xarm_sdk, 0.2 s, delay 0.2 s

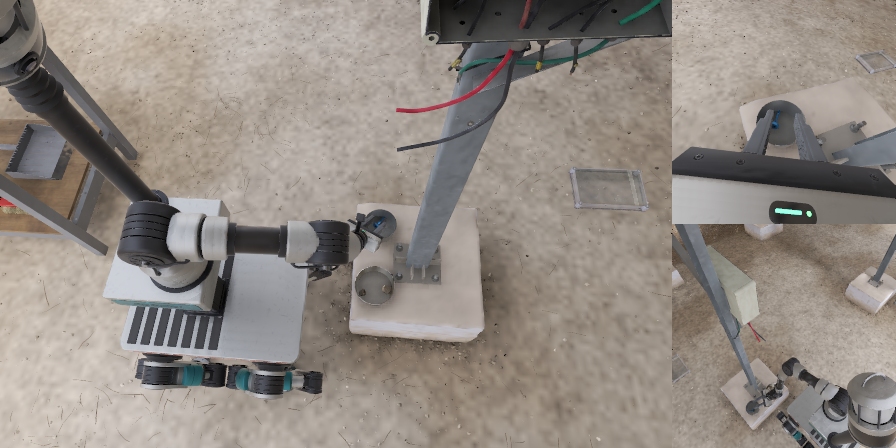R 487 321 121, 35 66 -67, 89 -46 0, 38. Camera 465 -306 1498, -8 41 -91, 100 8 -5
arm.set_servo_cartesian([486.7, 321.3, 120.8, 179.6, -47.9, 62.8])
arm.set_gripper_position(251)

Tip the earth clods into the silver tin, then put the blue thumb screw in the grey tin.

arm.set_servo_cartesian([476.7, 303.6, 191.1, 180.3, -48.1, 62.8])
arm.set_gripper_position(719)
